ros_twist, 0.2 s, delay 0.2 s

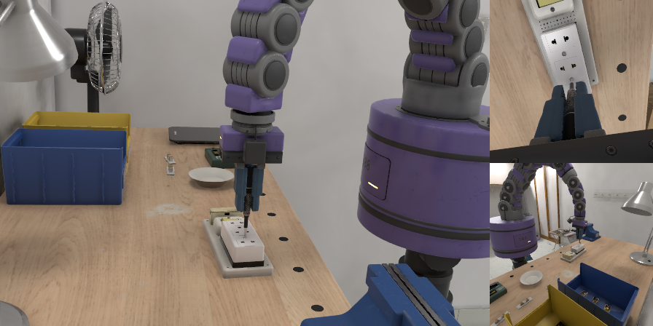R 473 250 115, 0 0 -100, -100 -2 0, 14. Base. Camera 617 1091 443, -15 -94 -29, -99 14 6

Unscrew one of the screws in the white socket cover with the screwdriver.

twist: {linear: {x: 0.004, y: 0.005, z: 0.000}, angular: {x: -0.01, y: -0.02, z: 1.97}}
gripper: {position: 0.004}
cmd_vel: {linear: {x: 0.000, y: 0.000}, angular: {z: 0.00}}
